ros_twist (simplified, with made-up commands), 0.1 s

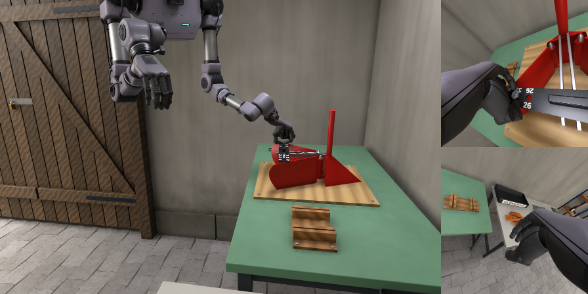R 474 -290 395, 0 -1 -100, 100 0 0, 27, tips 15 26 125, 22 68 126, 5 68 125, -13 68 121, -33 69 109. L 393 350 126, 0 -1 -100, -21 -98 1, 11, tips 15 -28 109, 23 -65 110, 5 -44 74, -11 -40 66, -27 -37 60. Base. Camera 1238 -678 516, -75 59 -29, 62 78 -3

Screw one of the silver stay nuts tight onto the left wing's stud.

right_twist: {linear: {x: 0.000, y: 0.000, z: 0.000}, angular: {x: 0.00, y: 0.00, z: 0.00}}
right_gripper: {position: 0.027}
right_thumb: {thumb_x: 0.000, thumb_y: 0.000, thumb_z: 0.000}
right_index: {index_x: 0.000, index_y: 0.000, index_z: 0.000}
right_middle: {middle_x: 0.000, middle_y: 0.000, middle_z: 0.000}
right_ring: {ring_x: 0.000, ring_y: 0.000, ring_z: 0.000}
right_little: {little_x: 0.000, little_y: 0.000, little_z: 0.000}
left_twist: {linear: {x: -0.004, y: -0.006, z: 0.000}, angular: {x: 0.00, y: -0.02, z: 2.09}}
left_gripper: {position: 0.011}
left_thumb: {thumb_x: 0.000, thumb_y: 0.000, thumb_z: 0.000}
left_index: {index_x: 0.000, index_y: 0.000, index_z: 0.000}
left_middle: {middle_x: 0.000, middle_y: 0.000, middle_z: 0.000}
left_ring: {ring_x: 0.000, ring_y: 0.000, ring_z: 0.000}
left_little: {little_x: 0.000, little_y: 0.000, little_z: 0.000}
cmd_vel: {linear: {x: 0.000, y: 0.000}, angular: {z: 0.00}}
